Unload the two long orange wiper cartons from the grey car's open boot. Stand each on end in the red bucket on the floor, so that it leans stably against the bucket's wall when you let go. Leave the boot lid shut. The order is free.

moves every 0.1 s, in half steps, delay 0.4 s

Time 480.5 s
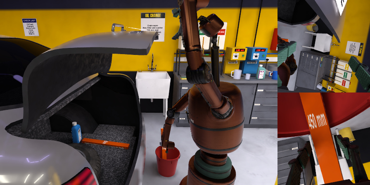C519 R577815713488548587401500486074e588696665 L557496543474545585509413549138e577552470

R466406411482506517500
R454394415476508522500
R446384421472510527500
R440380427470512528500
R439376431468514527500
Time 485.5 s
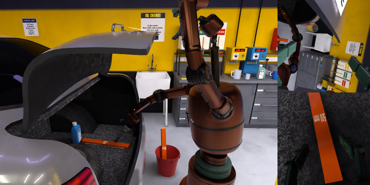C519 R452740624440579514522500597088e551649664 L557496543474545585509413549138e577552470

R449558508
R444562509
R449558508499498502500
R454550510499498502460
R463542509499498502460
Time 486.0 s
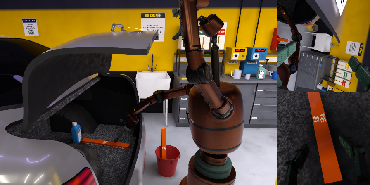C519 R449744624440579514522500597088e551652659 L557496543474545585509413549138e577552470

R472532508499500502460
R484522505499500502460
hold
hold
hold
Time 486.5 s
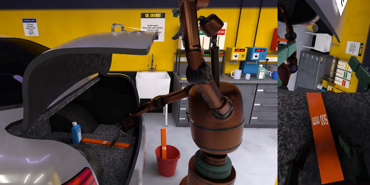C519 R439754626441579513522500598076e550660642 L557496543474545585509413549138e577552470

hold
hold
R502480494
R506456487
R515422480
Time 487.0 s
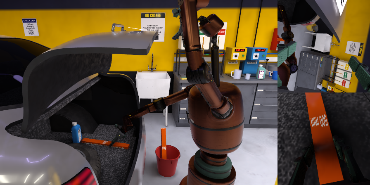C519 R438756626440579513522500598054e550661639 L557496543474545585509413549138e577552470

R523394476
R530380474
R532376475502498501500
R529382476504496501500
R526396479504494501500
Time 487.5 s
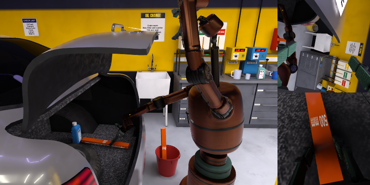C519 R439750624440579513522500598053e549655649 L556496543474545585509413549138e577552470

R517426487504494501500
hold
hold
hold
hold
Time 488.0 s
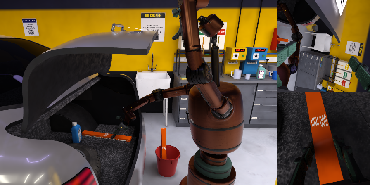C519 R444728619439578513520499598053e548642661 L557496543474545585509413549138e577552470

hold
hold
hold
hold
R500496500
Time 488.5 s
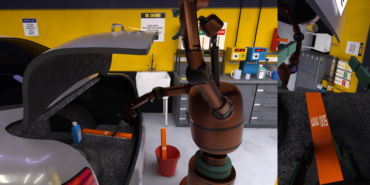C519 R445725619439578513518499598053e548641662 L557496543474545585509413549138e577552470

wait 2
R507474492503490503500
R513450485509480505500
R518422477515468507500e506444540
R521404473516460508500
R522394472518456508500
R521388473520454511500
R525386475522452511500
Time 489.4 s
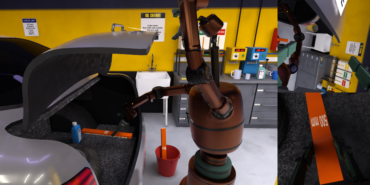C519 R446721618437577511513496599053e549638666 L556496543474545585509413549138e577552470

R532386475522452511500
R544392475520452509500
R559398473519452506500e532428555
R577406473520452504500e538426557
R593412474518452502500
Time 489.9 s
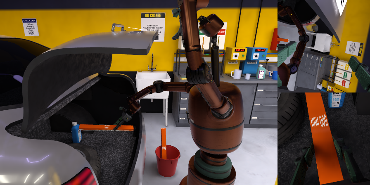C519 R450700613430572500483483597053e552624675 L557496543474545585509413549138e577552470

R608418473519452500500
R621424473518452496500
R631430474519452494500
R637434474518452491500e552442547
R641438475518454491500e552440540
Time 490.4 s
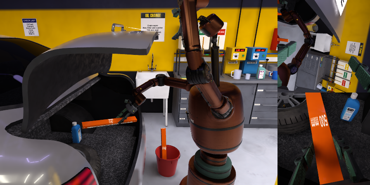C519 R463681607430570486454470584053e559611686 L557496543474545585509413549138e577552469

R643442476516456489500
R645448476517458487500
R649452478518458483500
R649458482519458481500
R651462485521460480500e532460513
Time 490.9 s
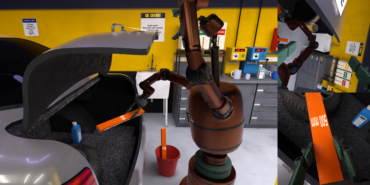C519 R488668603439575475430463561053e569599696 L557496543474545585509413549138e577552470

R649472490523460476500e523466506
R645484495526464473500e511468497
R633504506531468470500e497474489
R617522516535472472500
R598544528539478471500
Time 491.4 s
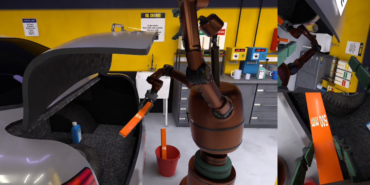C519 R516660599455584470413465534053e576591700 L557496543474545585509413549138e577552470

R580562537543484472500
R566578549544490475500
R557586557546494477500
R552594566547496478500e449518451
R549598573549496480500
